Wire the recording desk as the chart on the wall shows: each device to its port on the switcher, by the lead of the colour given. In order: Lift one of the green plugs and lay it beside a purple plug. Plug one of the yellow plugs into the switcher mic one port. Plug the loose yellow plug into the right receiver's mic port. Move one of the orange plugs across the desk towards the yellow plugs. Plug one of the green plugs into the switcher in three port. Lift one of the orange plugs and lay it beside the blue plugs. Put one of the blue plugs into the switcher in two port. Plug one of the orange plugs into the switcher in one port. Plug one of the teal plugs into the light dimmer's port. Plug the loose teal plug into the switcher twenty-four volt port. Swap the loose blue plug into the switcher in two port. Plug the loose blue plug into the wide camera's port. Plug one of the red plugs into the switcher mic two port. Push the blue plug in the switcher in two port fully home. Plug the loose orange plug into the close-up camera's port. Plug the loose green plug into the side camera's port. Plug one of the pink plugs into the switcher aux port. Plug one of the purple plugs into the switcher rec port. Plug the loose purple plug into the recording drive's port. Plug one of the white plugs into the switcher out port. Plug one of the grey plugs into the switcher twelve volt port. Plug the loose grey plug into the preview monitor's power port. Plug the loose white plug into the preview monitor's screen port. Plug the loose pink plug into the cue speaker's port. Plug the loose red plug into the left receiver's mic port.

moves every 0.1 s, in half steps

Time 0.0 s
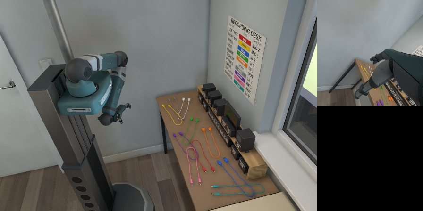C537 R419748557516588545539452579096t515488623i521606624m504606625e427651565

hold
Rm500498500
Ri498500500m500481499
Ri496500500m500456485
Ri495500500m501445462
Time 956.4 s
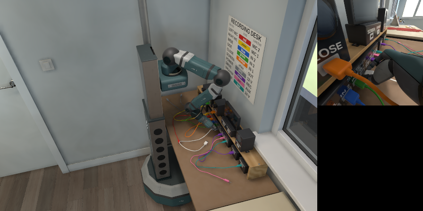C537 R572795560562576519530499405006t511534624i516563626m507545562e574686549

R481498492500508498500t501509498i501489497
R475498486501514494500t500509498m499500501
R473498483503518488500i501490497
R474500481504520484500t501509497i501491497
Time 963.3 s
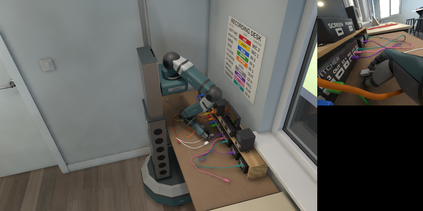C537 R562804552579561502503500400023t516520625i515573626m506543574e561707540

Ri499505500
hold
R503502495
R506502491
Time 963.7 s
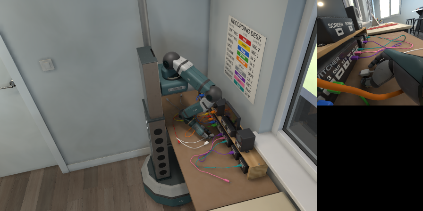C537 R562803552579562502502500400026t515518625i515576626m506543574e561707540

R510502494t498499500i500501500
R511502498500498500500t500506499i501495499
Rt500513498i501488498m500500497
Rt501519496i502482496
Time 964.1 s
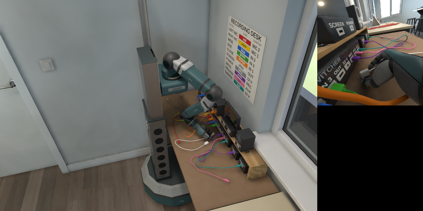C537 R564804551579562503503500400021t516522624i515571625m506543573e562706540

Rt500499500i500502500m500500499
Rm500500502
Rt499490502i499510502
Ri499503501m500500502
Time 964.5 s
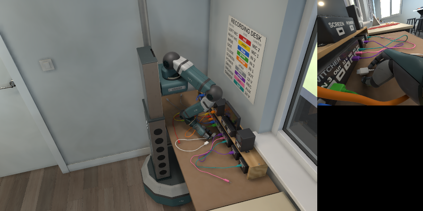C537 R564804551579562503503500400021t516522624i515572625m506543573e562706540

hold
hold
hold
Rt499499500
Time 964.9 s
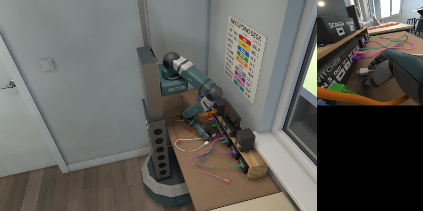C537 R564804551579562503503500400022t516521624i515573625m506543574e562706540

hold
hold
R503502497
R508502494
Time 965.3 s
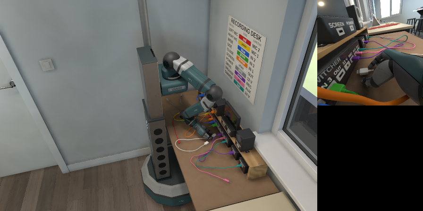C537 R564804551579562503503500400022t516521624i515573625m506543574e562706540

R514502495500498500500
R517502498500496500500
R514502501t498500500
R506502499500498500500i500499500
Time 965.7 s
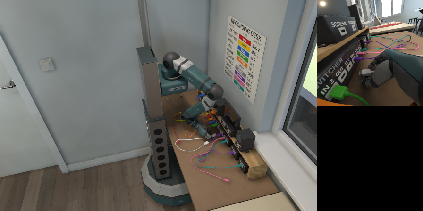C537 R566804551579561504505500400023t516520624i515572625m506543574e564705541

R502502499t499505500i500495500
hold
R503502497i500495500
Rt499505500i500495500
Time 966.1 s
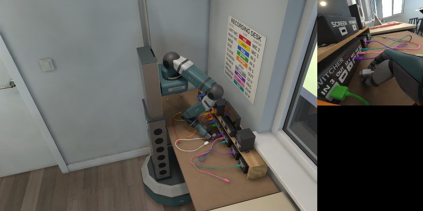C537 R567804550579561504505500400017t516524624i515569626m506543574e564704541

R500502498i500495500
Rt499505500i500494500
Rt499505500i500494500
Rt499505500i500493500
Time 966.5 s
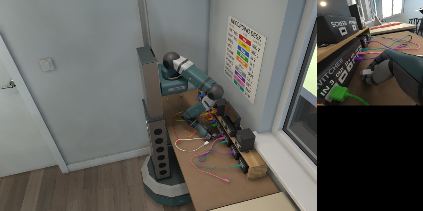C537 R567804550579561504505500400011t516528625i516564626m506543574e564704541

Rt499502499i500496499
Rt499505498i500493497m500500499
Rt500508497i501490496m500500498
Rt500504499i501496499m500500499
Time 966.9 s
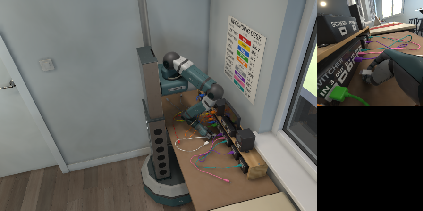C537 R567804550579561504505500400009t516529624i515561625m506544573e564704541

Rt500500501i500502502m500500501
Rt500497501i500505502
Rt499496500i499507500
Rt499496500i499507500
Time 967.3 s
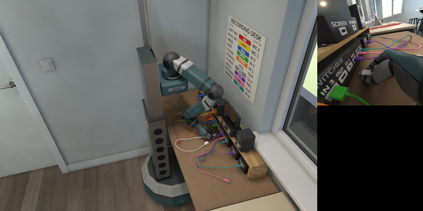C537 R567804550579561504505500400012t517527625i516563626m507544574e564704541

Ri499506500
Rt499496500i499506501
hold
R501502496500500500500t499497500i499506501
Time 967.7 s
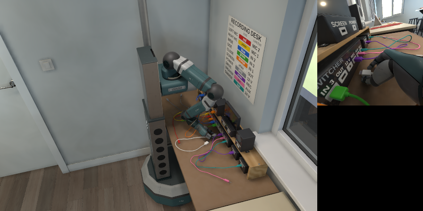C537 R567804550579561504505500400017t516523625i516566626m507544574e564704541

R500502492500502500500
R498502489i499506500
R498502491500504500500
R493502494
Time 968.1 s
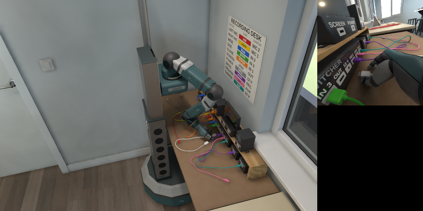C537 R567804549579561503504500400021t516521625i516569626m507544574e563704540

R491502496500504500500t498502499i499500499
R492502498t499507499i500493499m500500499
Rt499511498i501489498m500500497
Rt499512497i501487497
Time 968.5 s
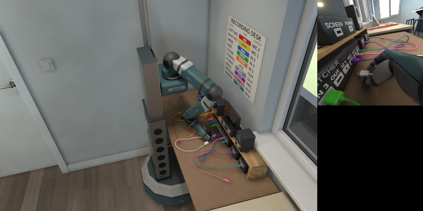C537 R565804548579561501502500400013t517526624i516565625m507544573e562705539

Rm500500497
Rt499502500i500498500m500500497
Rt499499501i500501501m500500497
Rm500500497
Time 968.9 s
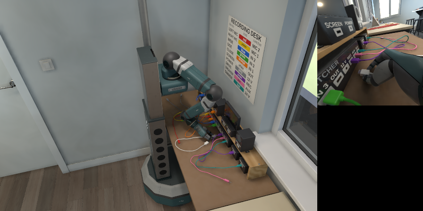C537 R565804548579561501502500400009t516529624i516562625m507544569e562705539

Rt499501500i500498500
hold
Rt500506499i501493498
Rt500512497i502488496
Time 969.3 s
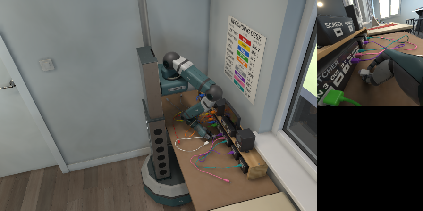C537 R565804548579561501502500400009t516529624i516562625m507544567e562705539

Rt500515496i502486495m500501498
Rt500509498i501493498m500500497
Rt499507498i500494498m500500497
Rm500501498
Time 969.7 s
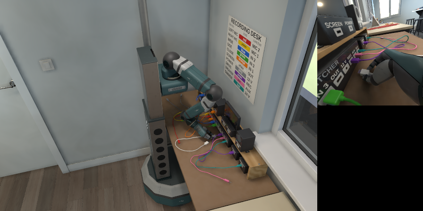C537 R565804548579561501502500400008t517530624i516561625m507544564e562705539

Rm500501498
Rt499508498i501492498
hold
Rt499507498i501494498
Rt499509497i501492497
Rt500512497i502490497
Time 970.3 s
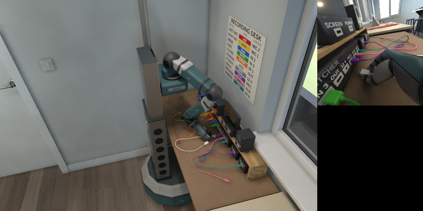C537 R565804548579561501502500400008t516530624i516561624m507545563e562705539

Rt499509498i501492498
Rt500504499i501496499
Rt500499500i499500500
Rt500497500i500502500
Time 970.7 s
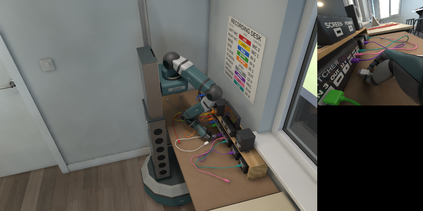C537 R565804548579561501502500400009t517529624i516561625m507545563e562705539

Ri500503500
hold
Rt500499500
R500500498500502498500
